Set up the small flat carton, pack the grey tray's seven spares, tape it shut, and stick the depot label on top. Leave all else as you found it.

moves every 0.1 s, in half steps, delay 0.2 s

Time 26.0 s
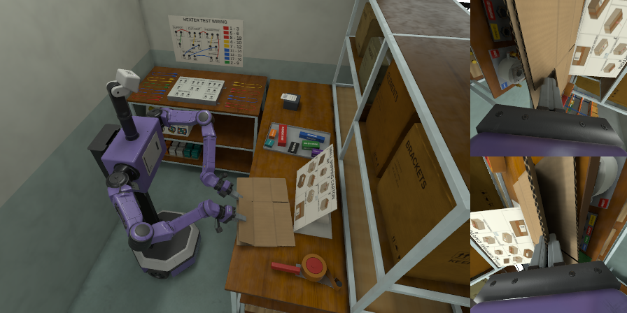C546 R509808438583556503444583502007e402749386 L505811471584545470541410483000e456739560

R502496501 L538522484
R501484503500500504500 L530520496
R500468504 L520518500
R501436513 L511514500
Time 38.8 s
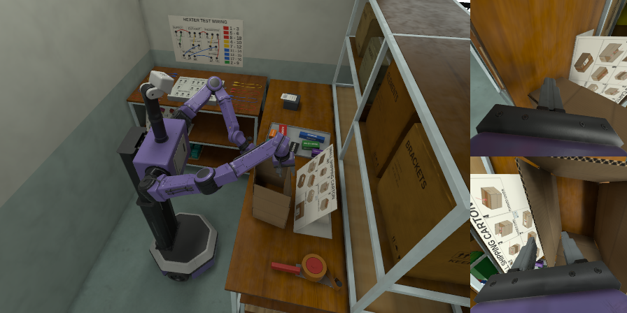C546 R558744462528596504404527512050e468715429 L535801530565566462557425467000e468716612

R483436488502500451500 L519490497500494500500
R480440487503500447500 L520490498500494500500
R475442487503500447500 L519490497500494500500
R469442486503500447500e439500408 L519490497
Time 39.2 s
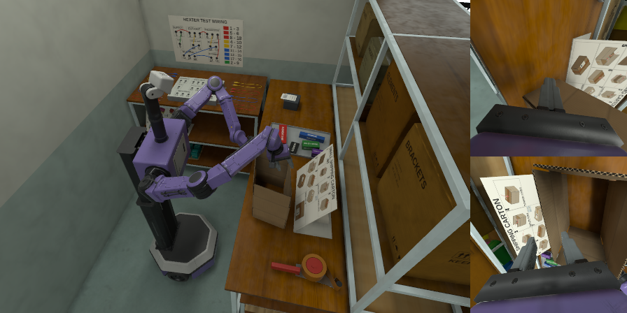C546 R555731461545589504411544512050e462710418 L538799530566566464558425469000e469714610

R461442483502500446500e439506415 L519490497
R452438479502500446500 L519490497500498500500
R437432470503500449500 L519490497
R418426462502498455500 L519490497
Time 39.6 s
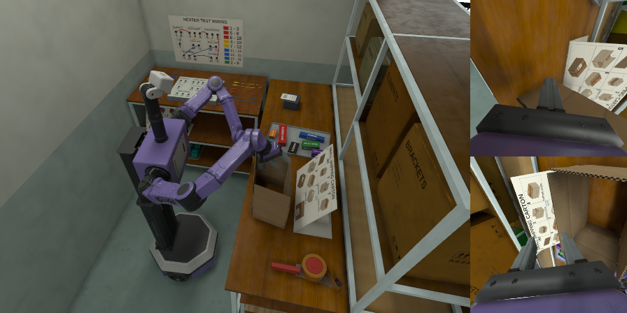C546 R551722459569572505428568513050e453709403 L541798529567566466559425470000e470713607

R400426450 L518490499
R387430438500498489500e414508437 L519490497
R383440428499500513500e422502453 L519490497500502500500
R385448419497500532500e434494467 L519488497
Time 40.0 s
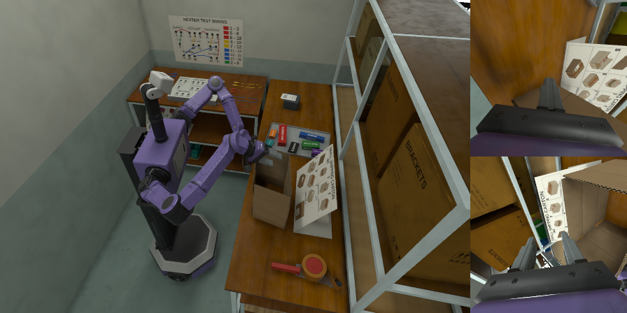C546 R540712453585553506447584514050e441710391 L544796529567566466559425471000e471712606

R391458415498500545500e446484483 L519490497500504500500
R398462419499500552500e459476495 L519490497500504500500
R405468422498500556500 L519490497500506500500
R412472427497498557500 L519490497500506500500
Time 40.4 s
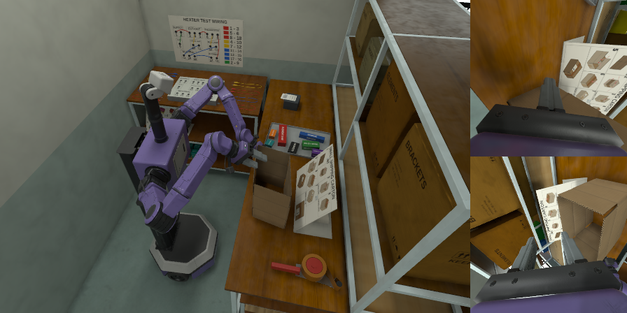C546 R523703441580560506440579514050e429710384 L547795529567566466559425470000e471710604

R418472432497498557500 L519490497500506500500
R423474436497498557500 L519490497500506500500
R429472443498500556500 L517490496500506500500
R435474450498500554500 L517490496500506500500
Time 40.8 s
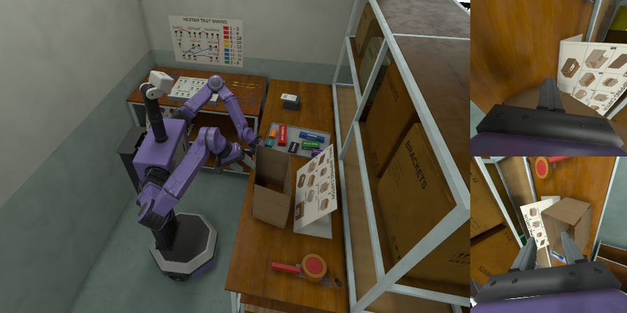C546 R508698429559580505420558513050e424706385 L550793528566566464558425468000e471708602

R447476462498500545500 L512492497500506500500
R461480474498500534500 L510494498
R478486486
hold
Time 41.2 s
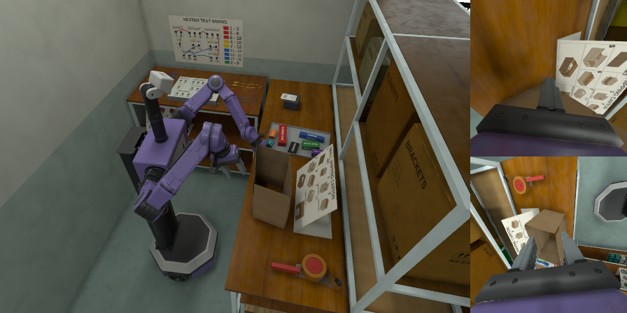C546 R498695421535594504407534513050e422698390 L553792527565566462557425466000e472706599

hold
hold
hold
hold
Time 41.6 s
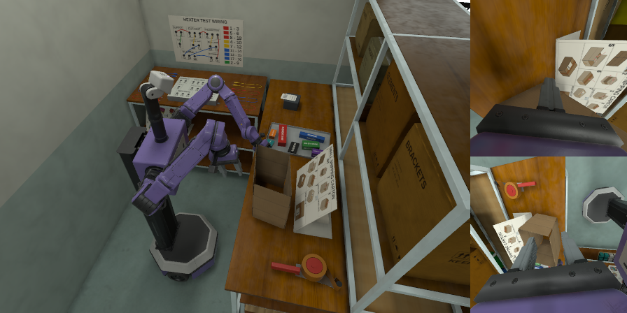C546 R495693419527596504404526512050e421694393 L553792527564566461556425466000e472706599

hold
hold
R499498502
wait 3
B501500500
B510500498
B524500496
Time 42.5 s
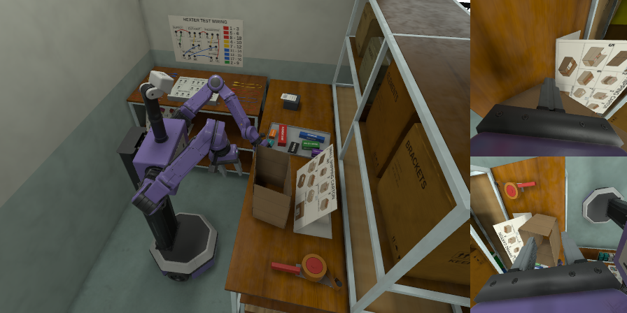C546 R495693420527596504404526512050e421694393 L553792527564566461556425466000e472706599

R505502498 B541500493
B553500491
R517506496 B560499489
B560499488
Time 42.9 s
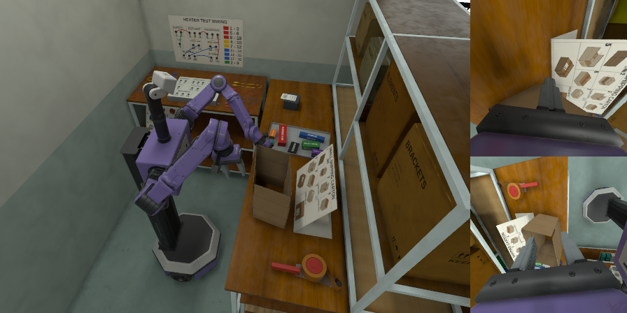C546 R500692418527596503405527513050e429694391 L560790525564565460555424465000e481706597

B554499490
B544500493
B529500496
hold
